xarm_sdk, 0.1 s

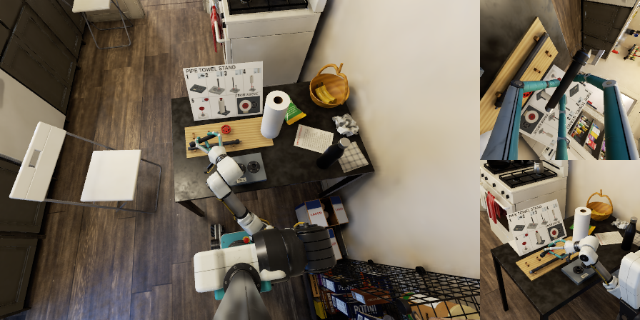R 565 85 188, 78 34 -52, 52 9 85, 34, tips 0 -6 195, 25 20 200, -23 21 200. Camera 86 -11 1075, 37 -6 -93, -15 -99 0
arm.set_servo_cartesian([564.9, 84.6, 187.7, 121.6, -6.0, 109.9])
arm.set_gripper_position(163)
arm.move_thumb(0.0, -6.1, 194.7)
arm.move_index(24.9, 20.1, 200.1)
arm.move_middle(-23.4, 21.0, 200.4)

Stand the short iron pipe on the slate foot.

arm.set_servo_cartesian([548.5, 79.0, 190.9, 119.7, -18.0, 104.3])
arm.set_gripper_position(91)
arm.move_thumb(0.0, 8.5, 188.7)
arm.move_index(22.8, 10.6, 199.0)
arm.move_middle(-22.5, 11.2, 199.4)
